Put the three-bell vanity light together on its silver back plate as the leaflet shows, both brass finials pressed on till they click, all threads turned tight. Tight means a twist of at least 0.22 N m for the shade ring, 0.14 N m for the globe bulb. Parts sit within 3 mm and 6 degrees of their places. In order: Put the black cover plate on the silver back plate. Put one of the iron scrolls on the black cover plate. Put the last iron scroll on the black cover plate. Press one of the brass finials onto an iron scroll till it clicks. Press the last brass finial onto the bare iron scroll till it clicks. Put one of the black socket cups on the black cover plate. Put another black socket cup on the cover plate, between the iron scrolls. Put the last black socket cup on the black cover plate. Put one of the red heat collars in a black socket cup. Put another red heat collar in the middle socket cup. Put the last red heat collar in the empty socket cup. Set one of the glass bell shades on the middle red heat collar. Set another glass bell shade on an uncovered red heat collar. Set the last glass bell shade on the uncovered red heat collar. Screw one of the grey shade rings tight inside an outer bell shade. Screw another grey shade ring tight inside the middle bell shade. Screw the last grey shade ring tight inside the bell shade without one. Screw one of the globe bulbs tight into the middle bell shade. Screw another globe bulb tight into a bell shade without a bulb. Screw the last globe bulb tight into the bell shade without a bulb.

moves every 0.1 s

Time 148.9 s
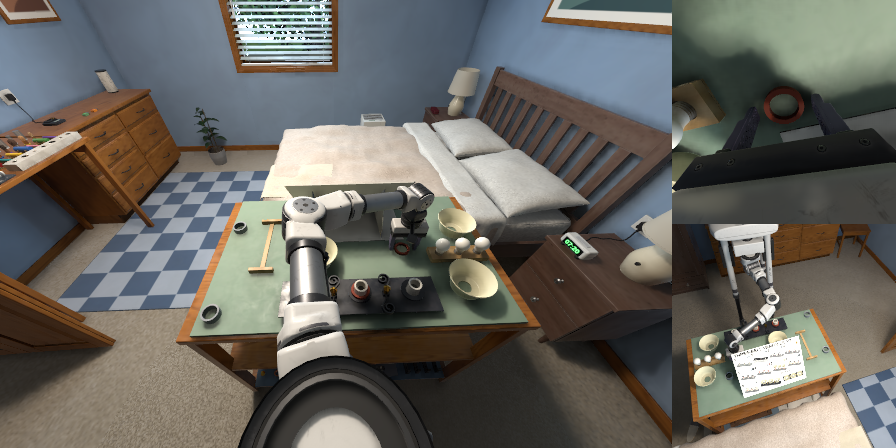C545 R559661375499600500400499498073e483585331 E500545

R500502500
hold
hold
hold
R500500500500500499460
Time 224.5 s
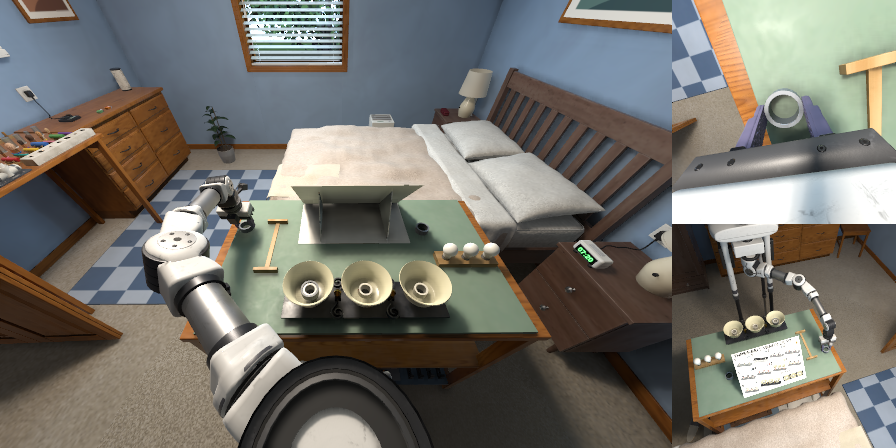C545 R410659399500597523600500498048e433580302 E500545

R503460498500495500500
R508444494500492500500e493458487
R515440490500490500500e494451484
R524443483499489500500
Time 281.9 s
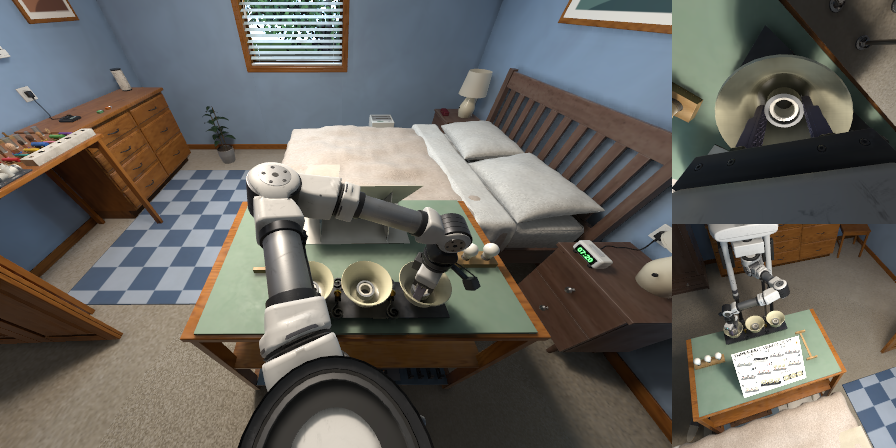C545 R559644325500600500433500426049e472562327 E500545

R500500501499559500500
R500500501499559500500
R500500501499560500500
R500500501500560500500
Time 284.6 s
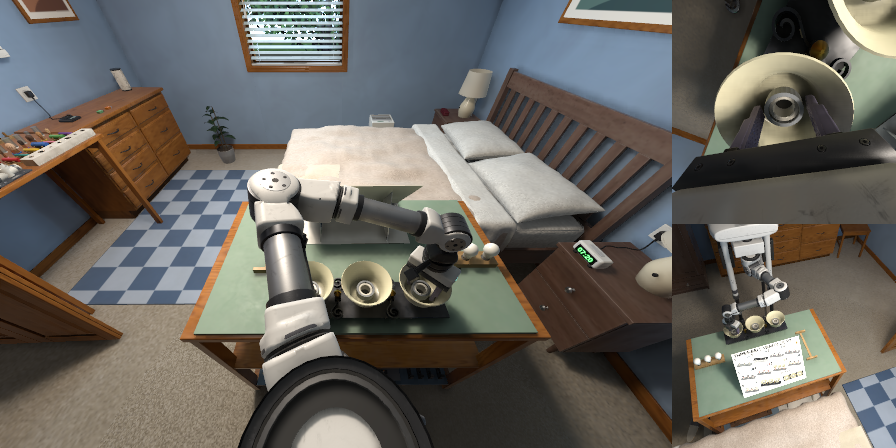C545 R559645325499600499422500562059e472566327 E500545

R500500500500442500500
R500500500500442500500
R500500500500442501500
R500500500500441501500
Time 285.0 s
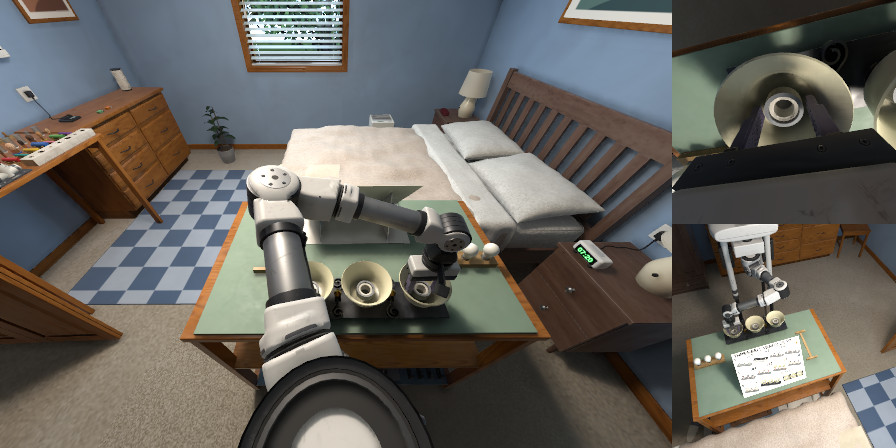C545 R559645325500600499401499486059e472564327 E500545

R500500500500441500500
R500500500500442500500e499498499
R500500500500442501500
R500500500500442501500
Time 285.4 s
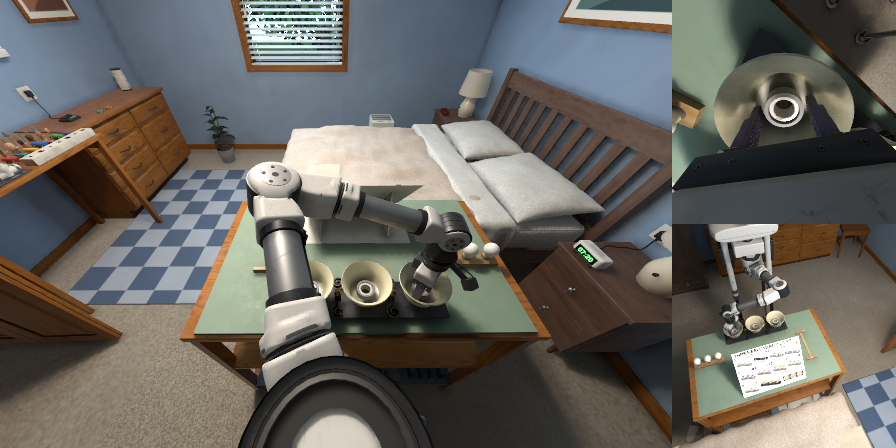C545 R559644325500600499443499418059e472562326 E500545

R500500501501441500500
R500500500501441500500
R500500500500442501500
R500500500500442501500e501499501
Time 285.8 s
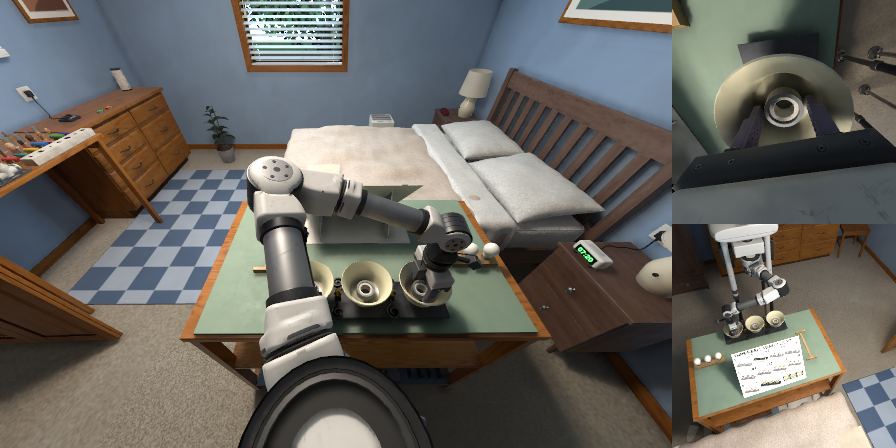C545 R559644325500600499512499401059e473559326 E500545

R500500501500442500500
R500500500501441500500
R500500500501441500500
R500500500500442500500
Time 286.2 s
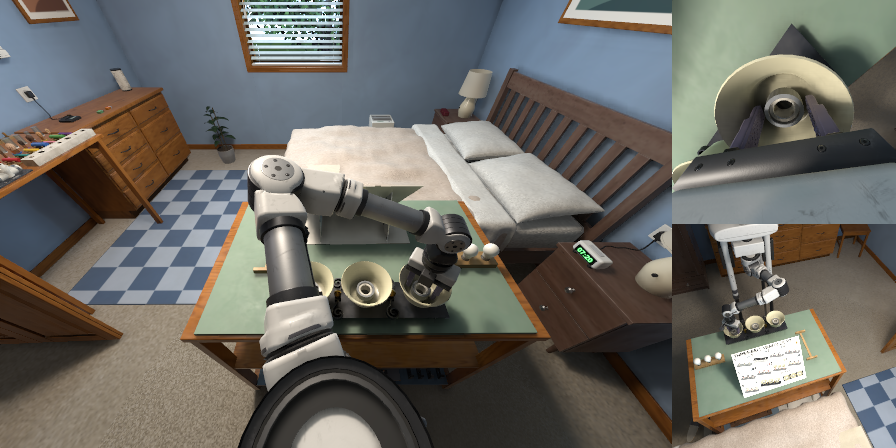C545 R559645325500600500581500441059e474559326 E500545

R500500500500442500500
R500500500500456501500
R500500499500478501500
R500500500500494500500
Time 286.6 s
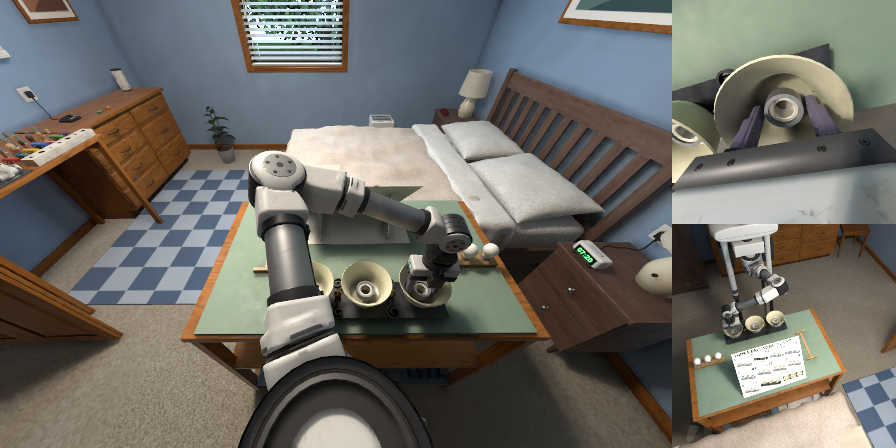C545 R559645325499600500600501498058e475557326 E500545

hold
R500500500500500500460
R500500500500500500460
R500500500500500500460
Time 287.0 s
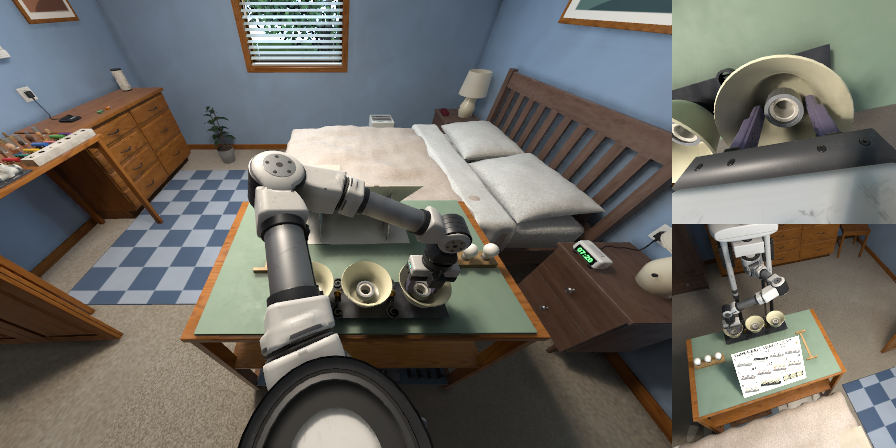C545 R559645325499600500600501498057e474557326 E500545

hold
R500500500500501500460
R500500500500501500490
R500500500500500500490
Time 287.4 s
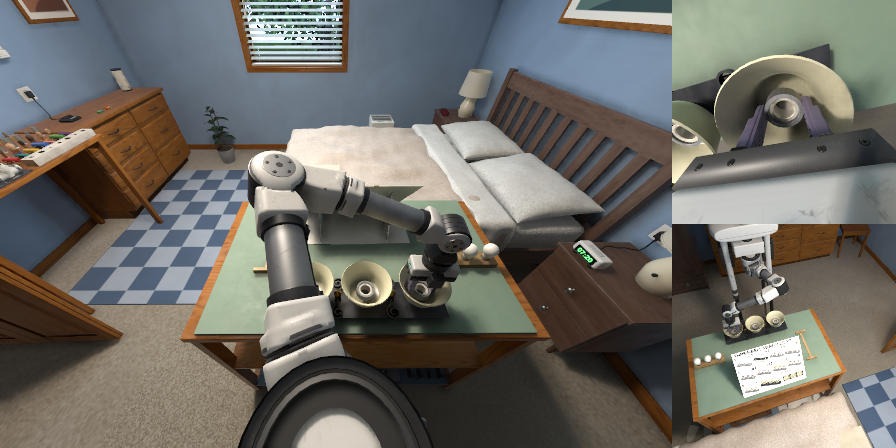C545 R559645325499600500600501497047e474557326 E500545

R500500500500514500490
R500500500500535500500
R500500500500551500500
R500500500499556500500
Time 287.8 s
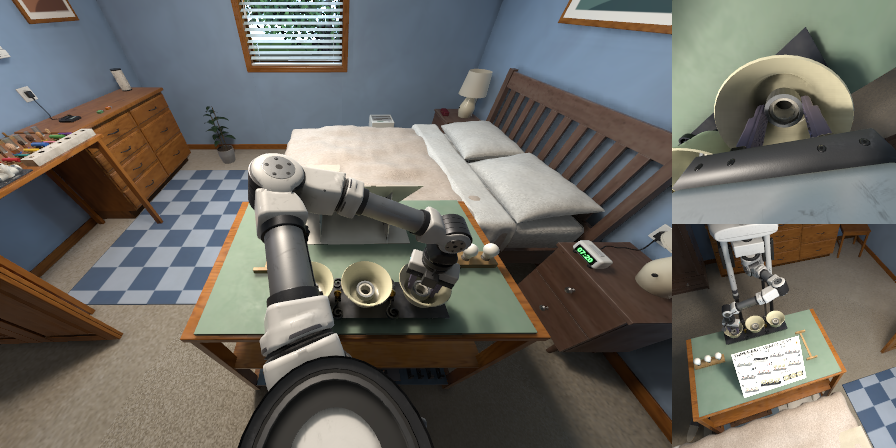C545 R559645325499600500586501449047e474558326 E500545

R500500500499557500500
R500500500499557499500
R500500500499557499500
R500500500499558499500
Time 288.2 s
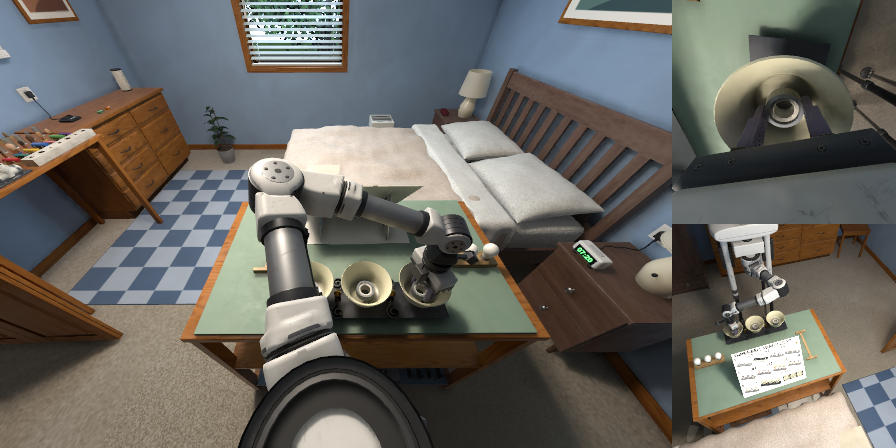C545 R559645325499600500523500403047e473560327 E500545

R499500500499558499500
R499500500499557499500
R499500501499557500500
R499500501499557500500
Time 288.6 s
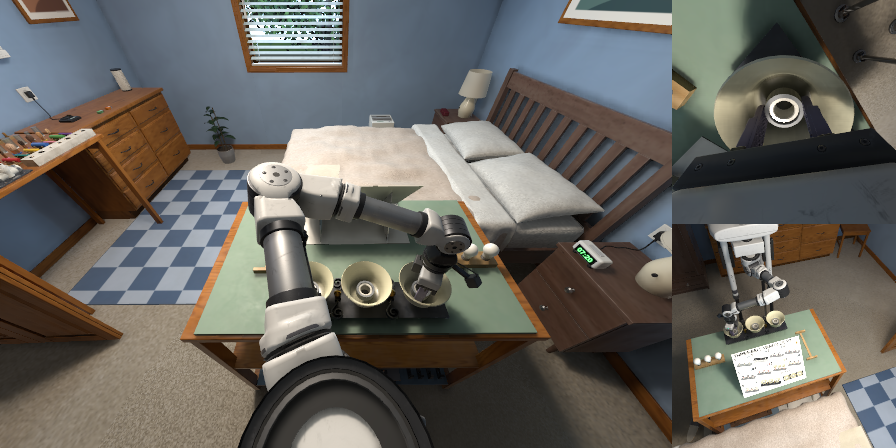C545 R559645324500600500454500411047e473562327 E500545

R499500501499557500500
R499500501499557500500
R500500501499557500500
R500501501499557500500
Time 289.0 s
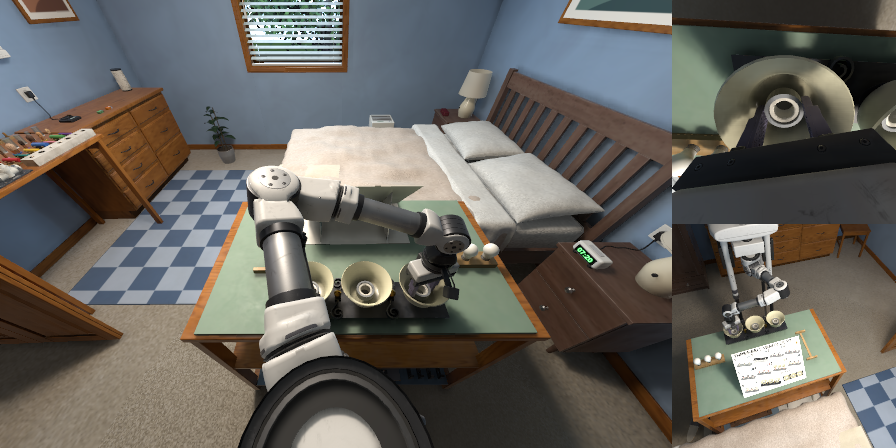C545 R559645324500600500402500481047e472564327 E500545

R500501501499557500500
R500501501499557500500
R500501501500550500500
R500501501500540500500
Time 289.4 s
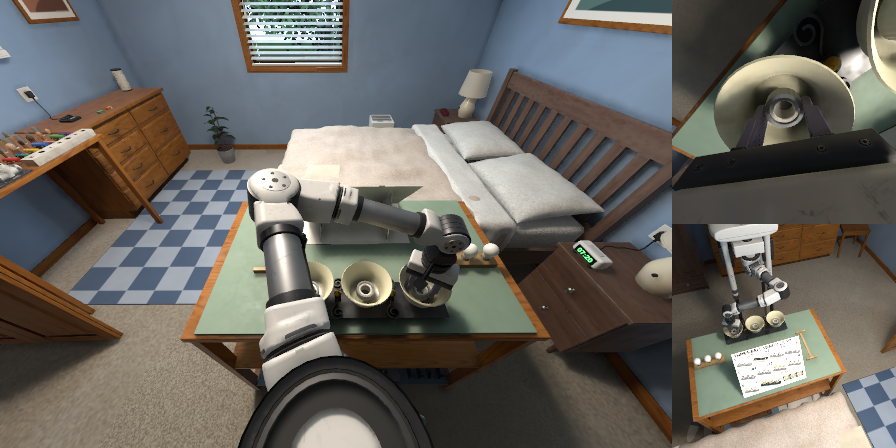C545 R559645324500600499415500552047e472566327 E500545

R500500501500529500500
R500500501500522500500
R501500501500518500500
R501500501500515500500
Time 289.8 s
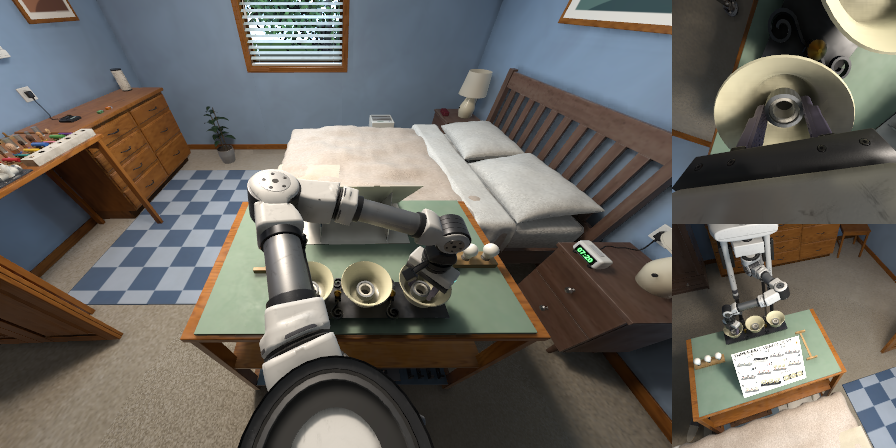C545 R559645324499600499434500575047e472566327 E500545

R501500501500510500500
hold
hold
R500500500500500500500
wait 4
R500500500500500500511
hold
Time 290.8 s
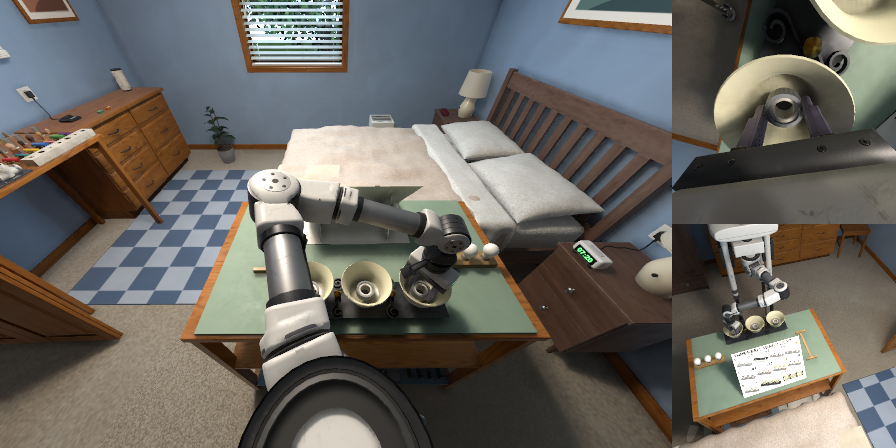C545 R559645324499600499438500579047e472566327 E500545

hold
hold
hold
hold
R501492501500499500500
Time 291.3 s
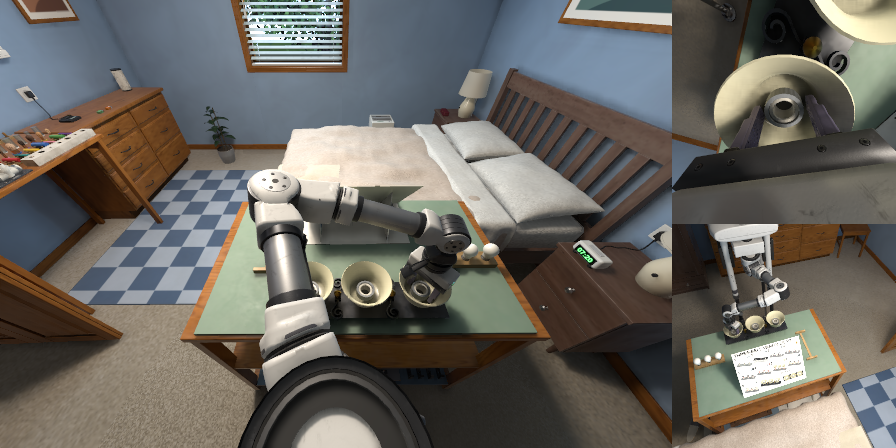C545 R559645324499600499438500579058e472566327 E500545

R503476502500495500500
R510463506499484500500
R523458512499469501500
R536463519498458501500
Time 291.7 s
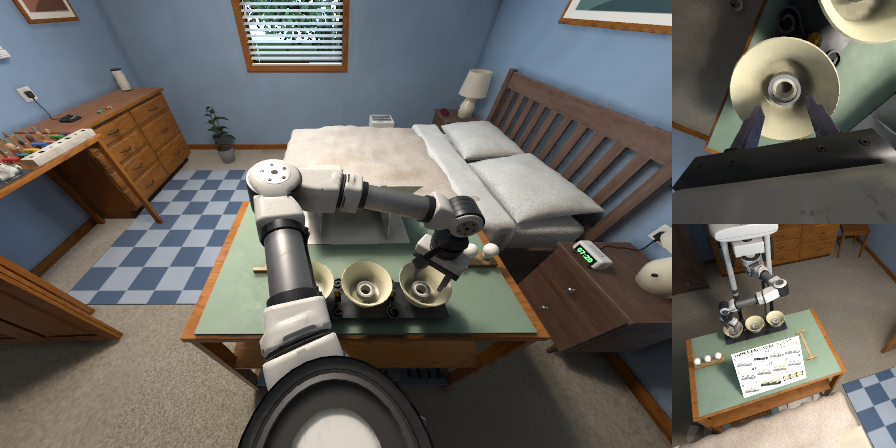C545 R563633327499600498422500563058e475560327 E500545

R545473523498453501500
R547484524498451501500
R546491524498450501500
R544495524498449500500
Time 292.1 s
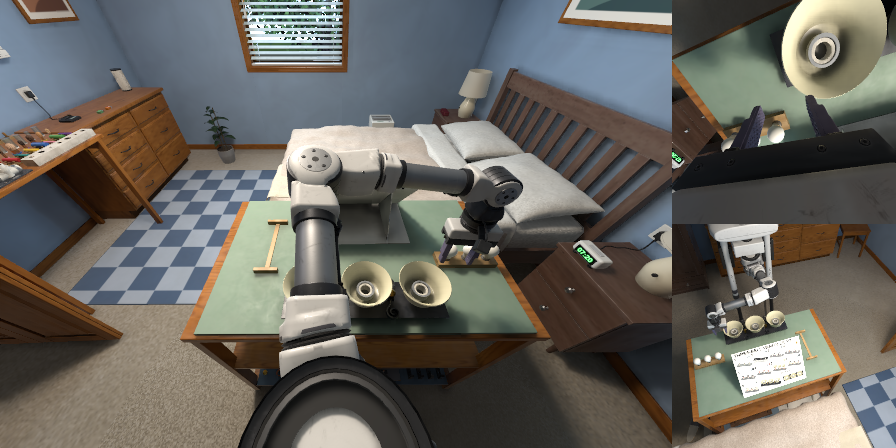C545 R581625337500600495400500500058e493556329 E500545

R544497523498449499500
R544500524498450499500
R545502524499450498500
R546504525499450498500
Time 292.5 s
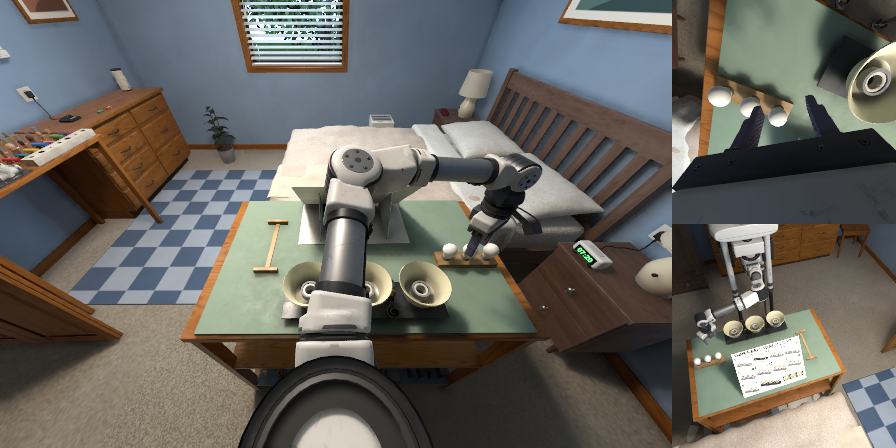C545 R599624347505600493425499434058e509556330 E500545

R548505526499450498500
R549510527500451498500
R549518528500452498500
R542524524501459498500
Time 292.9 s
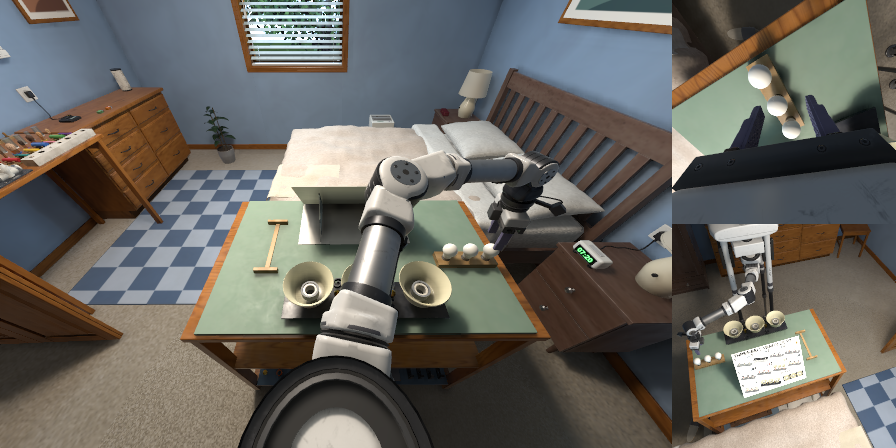C545 R619628358510599497484499401058e529561326 E500545

R528528517501471498500
R514524509501483499500
R504514505
hold
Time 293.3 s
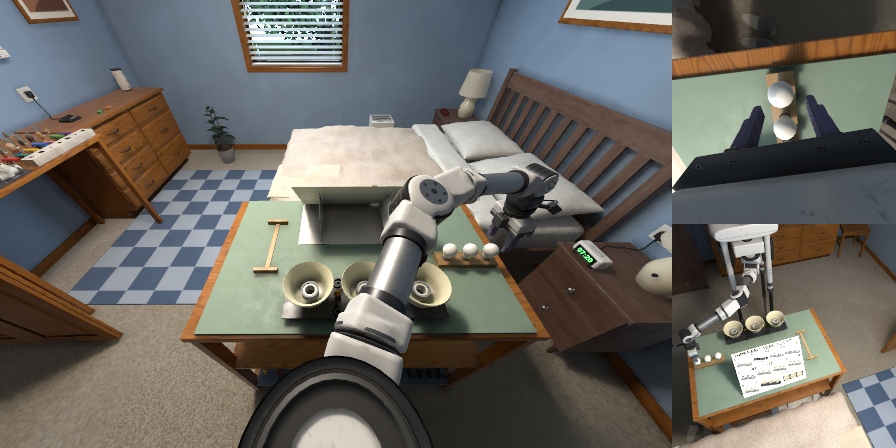C545 R627636362512599501513499401058e539567324 E500545

hold
hold
hold
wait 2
R500501500
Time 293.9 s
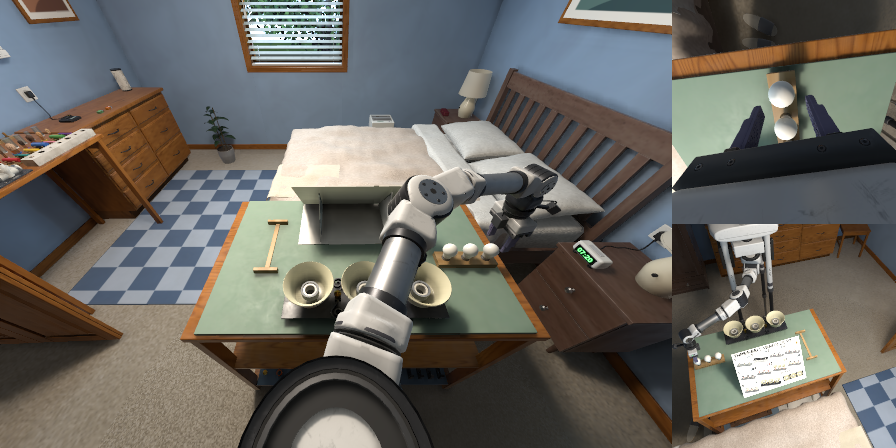C545 R626636363512599502513500401058e538567324 E500545

hold
hold
hold
R500504502
R501509504
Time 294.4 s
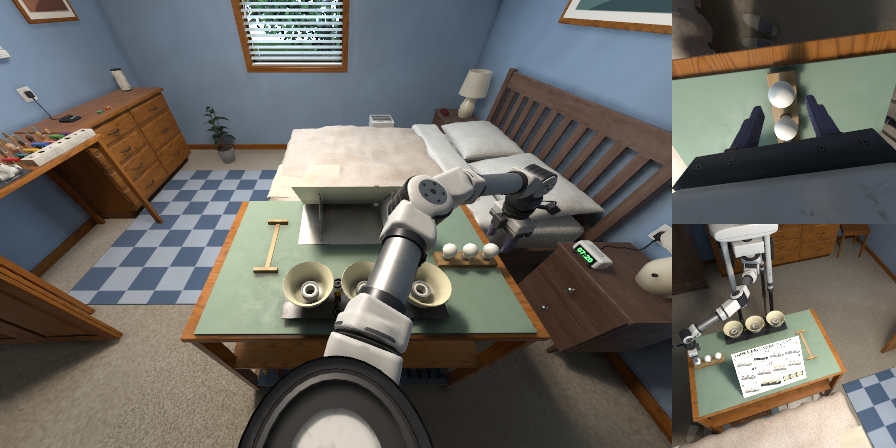C545 R626637363512599502513500401058e538568324 E500545

R502517504
R503522502
R503524500
R503523500
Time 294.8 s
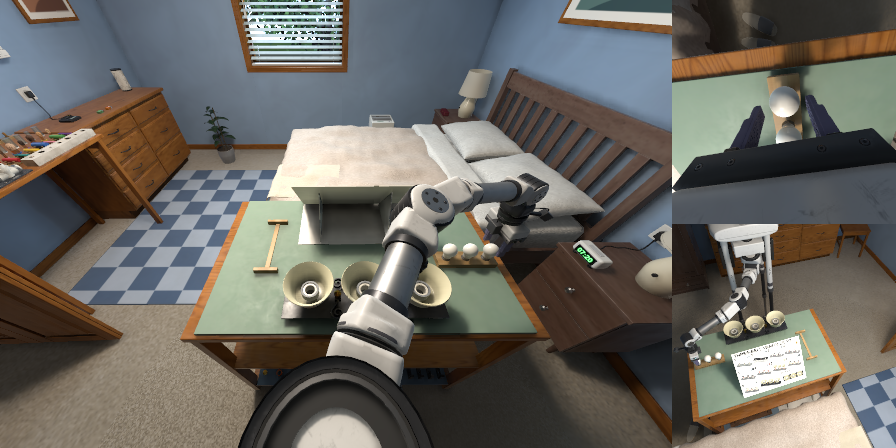C545 R627645364512599501513500401058e541572323 E500545

R502517501
R501511500
hold
hold
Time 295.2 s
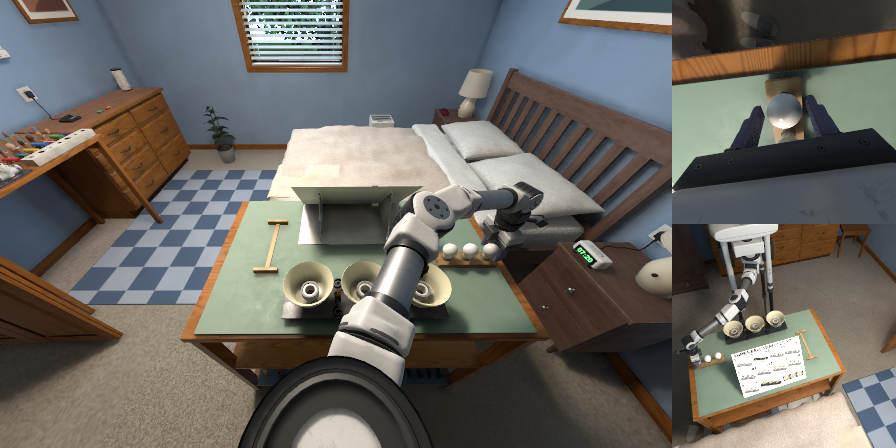C545 R628650364512599501513500401058e542575323 E500545

hold
R500500501500500500493
hold
R500500500
R500500499500499500493
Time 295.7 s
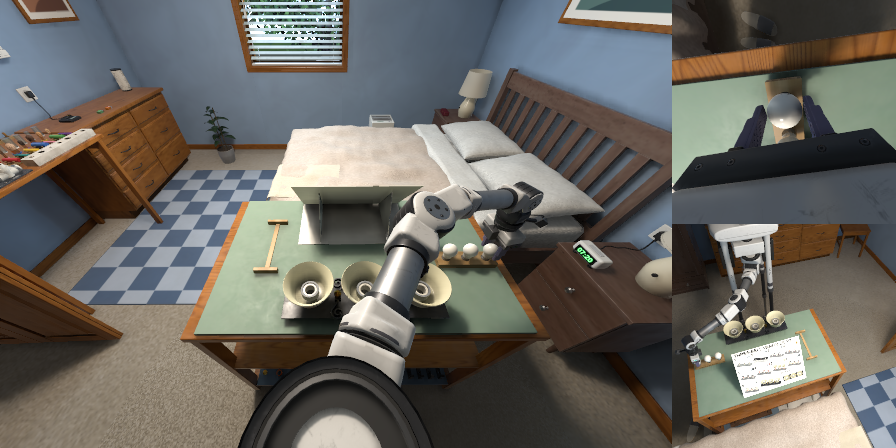C545 R628650364512599501512500401051e542575323 E500545

hold
R500500500500500500493
hold
R500500500500500500493
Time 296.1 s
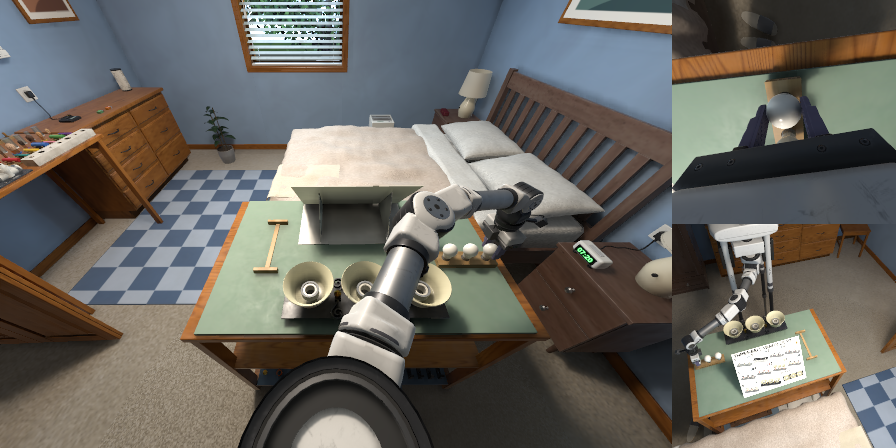C545 R628650364512599502513500401043e542575323 E500545

R500497500500500500504
R500481500500498500500
R498461500500495500500
R491445498500485500500e485461502
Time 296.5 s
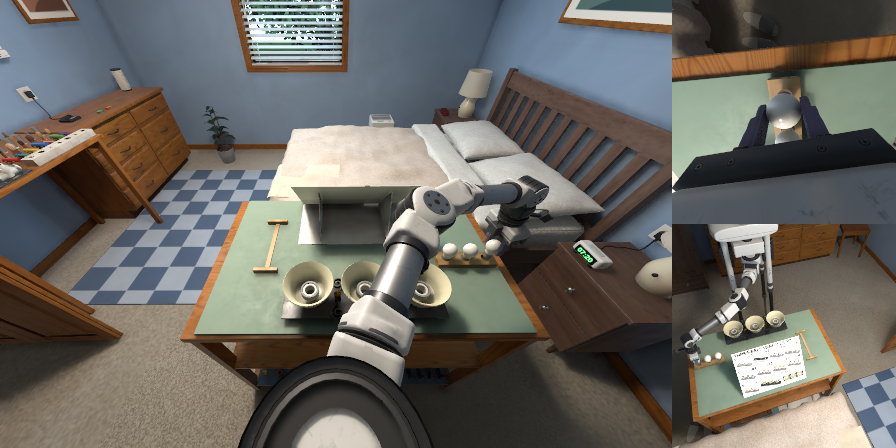C545 R628643364512599502516500401043e541571323 E500545

R482440494500475500500
R467445489500467500500
R455455485499463500500
R444468482499459501500e442467506
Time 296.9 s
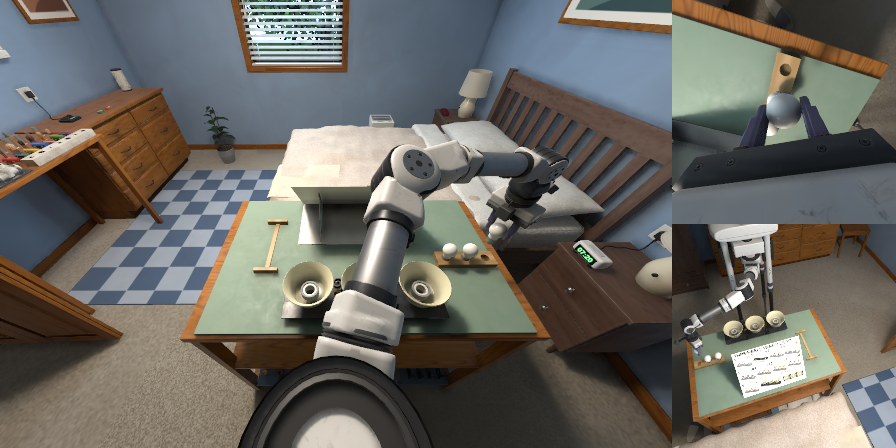C545 R616621360511599508555501416043e526551325 E500545

R439477479499456501500e438486508
R435485479499454501500e435503510
R434490479499452500500e436509507
R433495478499451500500e441508502
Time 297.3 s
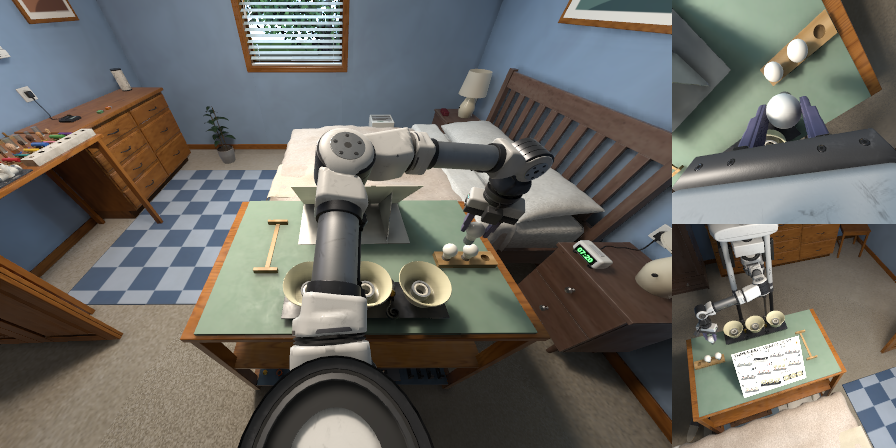C545 R591613351505599512594500465043e500549328 E500545

R433498477499451501500e444506497
R433500477499451501500e446499491
R434501477499451501500e446505490
R433502477499452500500e446503485
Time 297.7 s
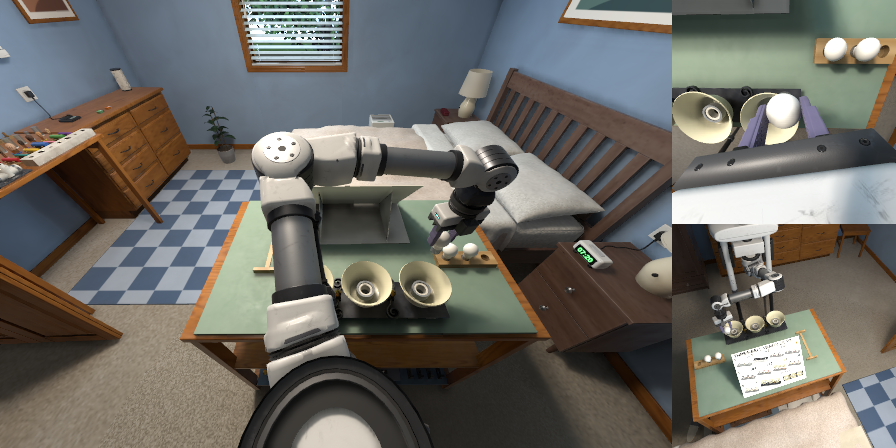C545 R564613341496599512595500533043e477549324 E500545

R434504477499453500500e445498479
R434507476499455501500e446492472
R435511476499458501500e448493468
R438518477499462500500e449498466
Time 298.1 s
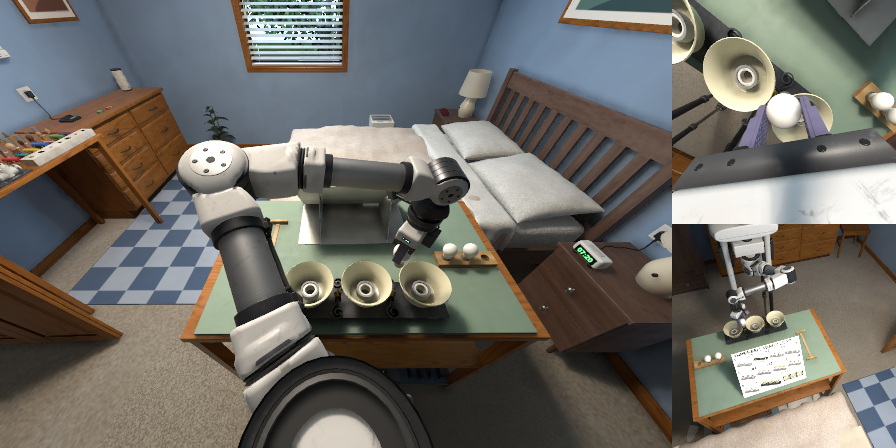C545 R537615331490599508557500582043e455548314 E500545

R444524480499467500500e454503467
R460529485499475500500e469509478
R477528492499484501500
R491518497500492501500
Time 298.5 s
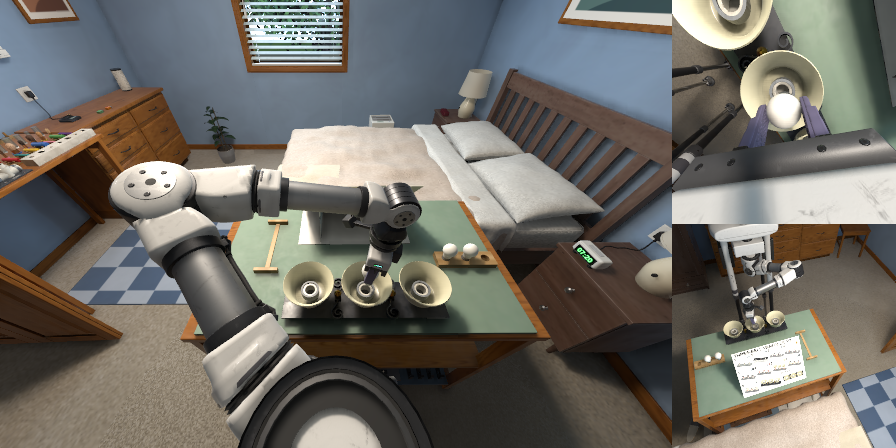C545 R521626325488599503524500597043e442550304 E500545

R497507499
hold
hold
hold
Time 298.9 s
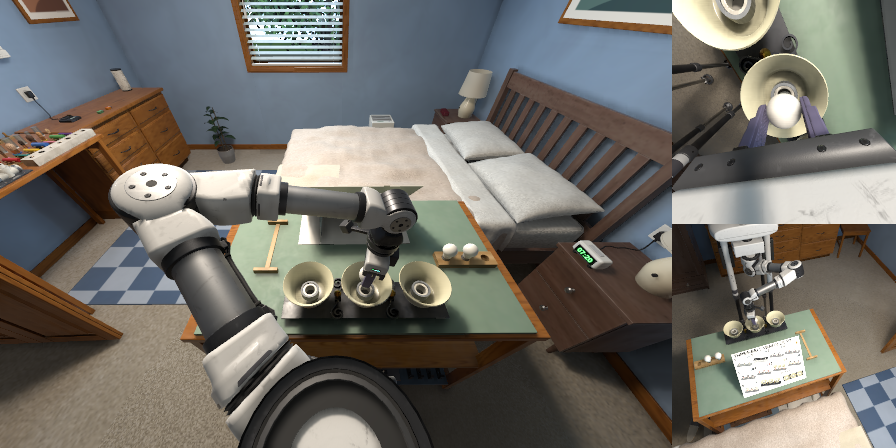C545 R520628324487599503522500598043e441551304 E500545

R501502499
R500503497
R500505497
R500505499
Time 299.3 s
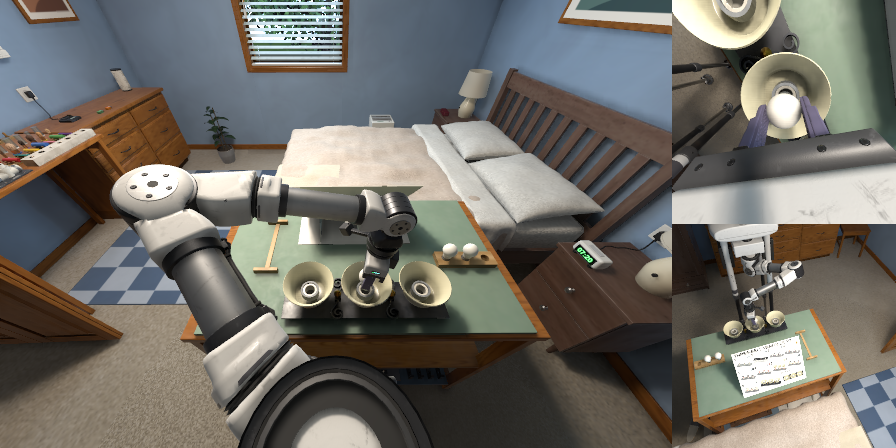C545 R520629324487599503522500598043e441551304 E500545

R500505500
R500505500
R500506500
R500506500
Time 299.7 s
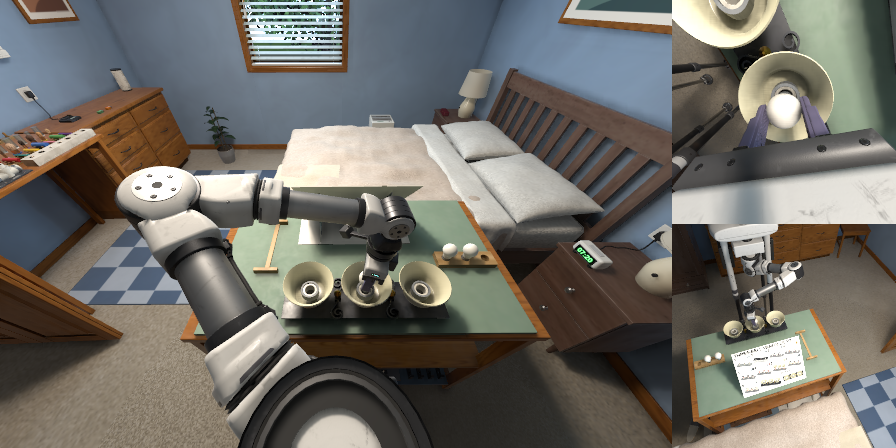C545 R520632324488599503522500598043e442552305 E500545

R500505500
R500505500
R500505500
R500505500
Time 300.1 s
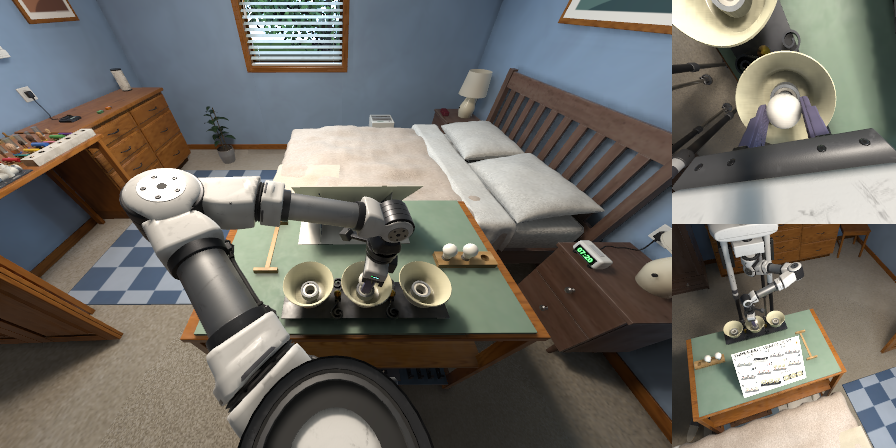C545 R520634324487599503522500598043e442553306 E500545

R500505500
R500505500
R500503500
R500500500
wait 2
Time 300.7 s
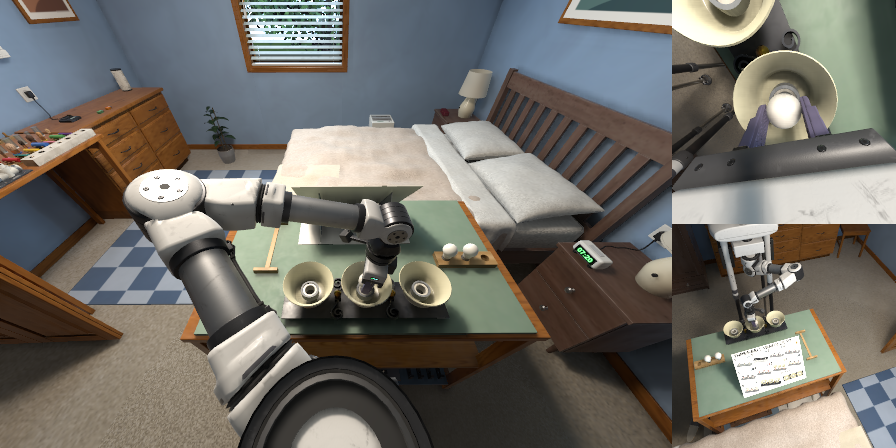C545 R520635324488599503522500598043e442554306 E500545

hold
hold
hold
R500500500500500500510
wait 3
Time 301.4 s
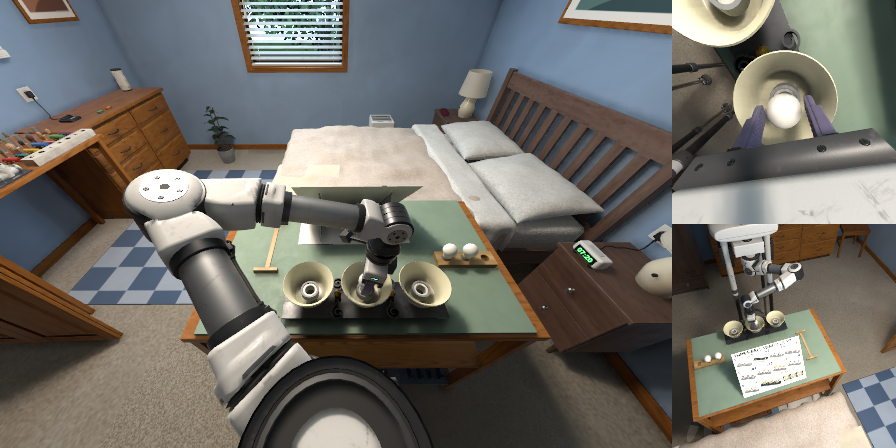C545 R520635324488599503522500598053e442554306 E500545

R500500500500499499500
R500500500499495493500
R501499500497491488500
R500499500497493490500
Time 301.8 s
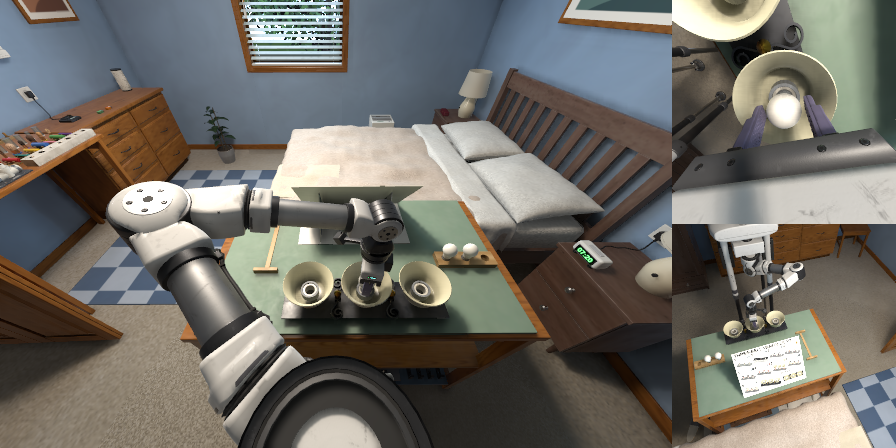C545 R520635324498600500514500599053e437556303 E500545

R500500501499497495500
hold
hold
R500500500500500500493
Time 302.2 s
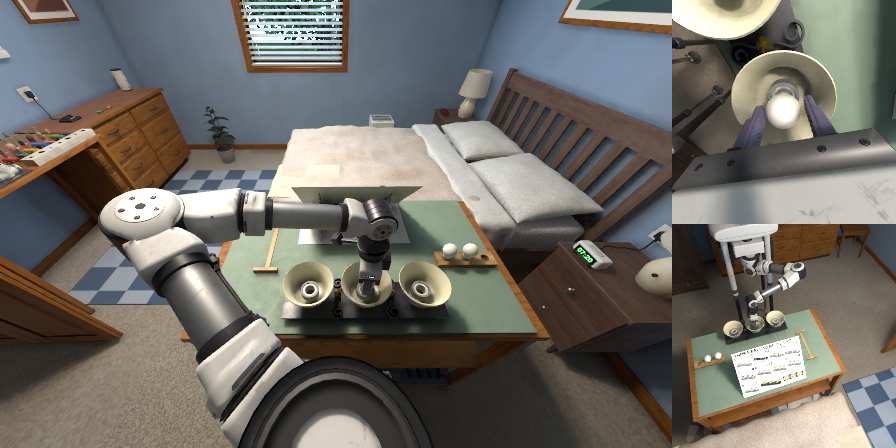C545 R520635324500600500513500599053e435558301 E500545

hold
hold
R500500500500500500493
hold
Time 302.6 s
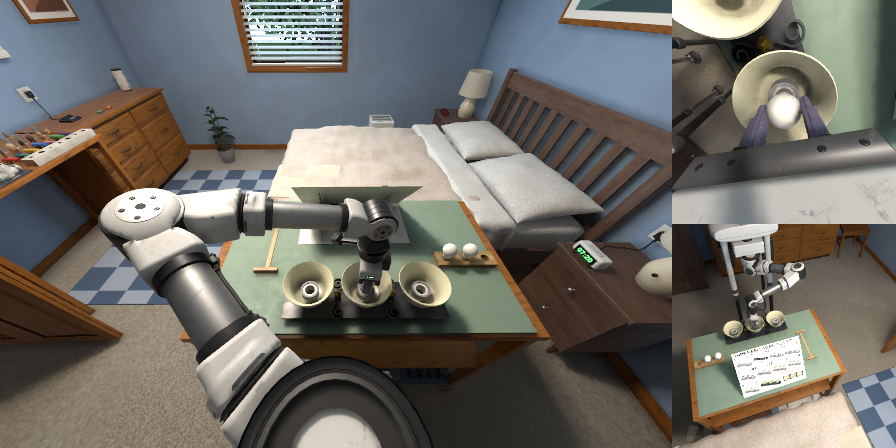C545 R520635324500600499513501599043e435558301 E500545

R500500501500500500493
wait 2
R500500500500503500500
R500500500501522500500
R500501500501545500500
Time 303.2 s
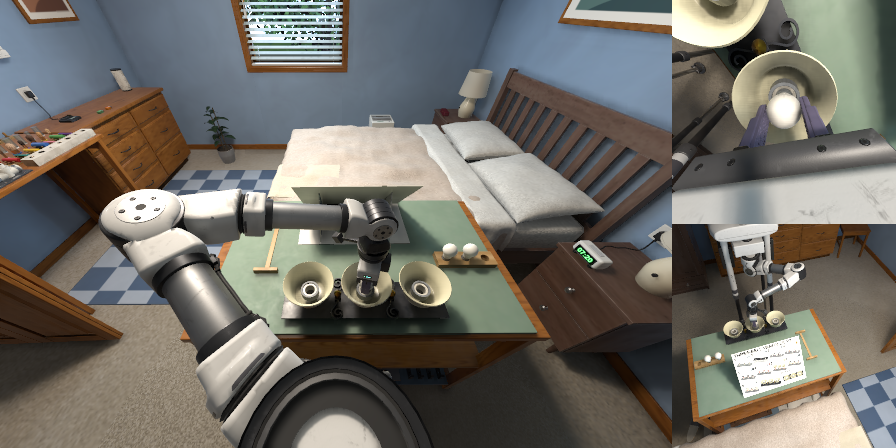C545 R520635324500600500532500595043e435558301 E500545

R500501500500558500500
R500501500500562500500
R500501500500562500500
R500501500500562499500e497512500
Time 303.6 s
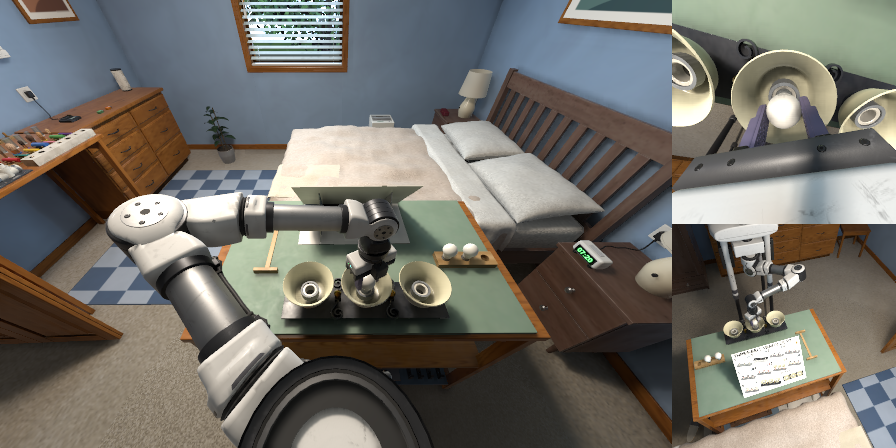C545 R520635324500600500593500537043e435561301 E500545

R500501500500562499500
R500501500500563499500
R500501500500563499500
R499501500500563499500
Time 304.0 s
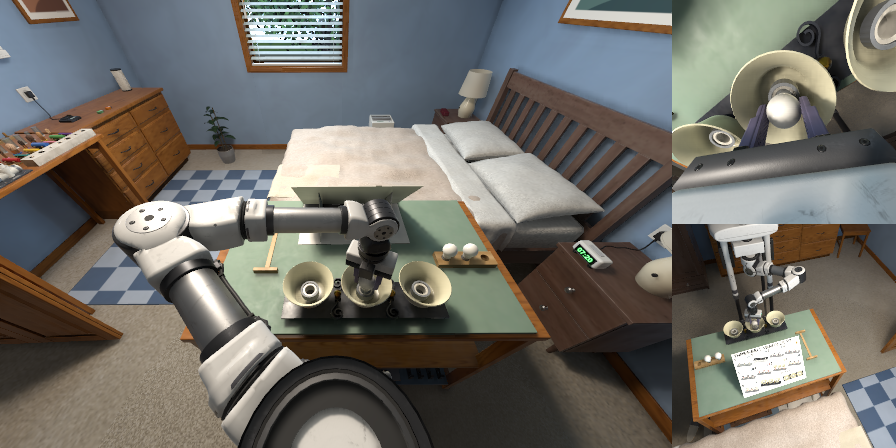C545 R520635324500600500592500462043e434565302 E500545

R499501500500562499500
R499501500500562499500
R499501500500562500500
R499501500500562500500
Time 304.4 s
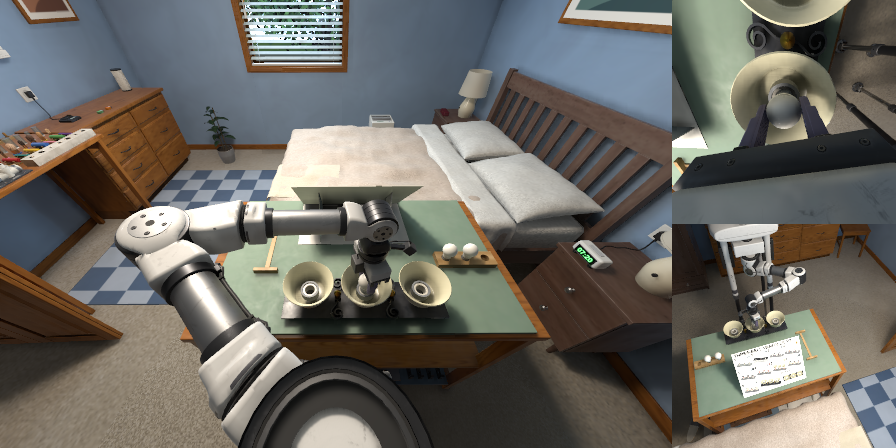C545 R520635324500600500519500402043e434567302 E500545

R499502500500562500500e499508500
R499502500500562500500
R499502500500563500500
R499502501500563500500
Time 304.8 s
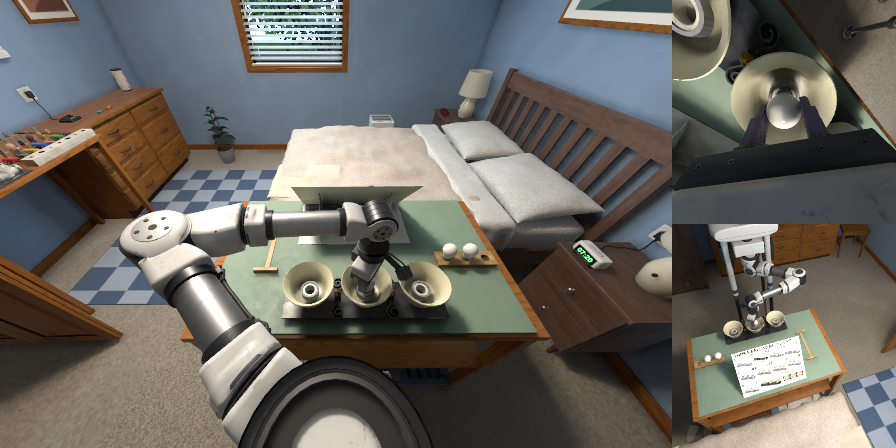C545 R520635324500600500437500423043e433569302 E500545

R499502501500562500500
R499502501500562500500
R499502501500562500500e499507500
R499502501500562500500
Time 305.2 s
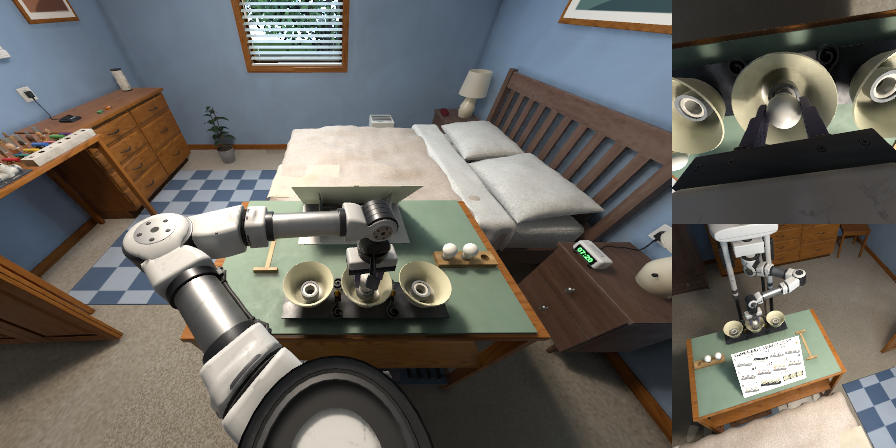C545 R520635324500600500400500499043e433571302 E500545

R499502501500562500500
R499502501500563500500
R500502501500563499500
R500502501500560499500
